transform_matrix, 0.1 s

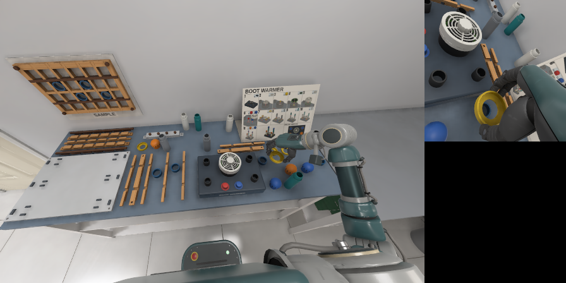R 425 -316 156, 0 -1 -100, 70 72 -1, 51, tips 15 14 124, 24 80 125, 6 80 125, -10 42 56, -22 41 51. Base. Camera 127 -12 667, 62 -6 -78, -9 -100 0
matrix: -0.718 0.696 0.000 0.425 0.696 0.718 -0.009 -0.316 -0.006 -0.007 -1.000 0.156; gripper: 0.051; thumb: 0.015 0.014 0.124; index: 0.024 0.080 0.125; middle: 0.006 0.080 0.125; ring: -0.010 0.042 0.056; little: -0.022 0.041 0.051
base: 0.000 0.000 0.000

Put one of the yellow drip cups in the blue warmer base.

matrix: -0.705 0.710 -0.002 0.434 0.710 0.705 -0.004 -0.259 -0.001 -0.004 -1.000 0.163; gripper: 0.036; thumb: 0.016 0.026 0.123; index: 0.023 0.075 0.125; middle: 0.006 0.074 0.124; ring: -0.011 0.043 0.056; little: -0.021 0.041 0.051
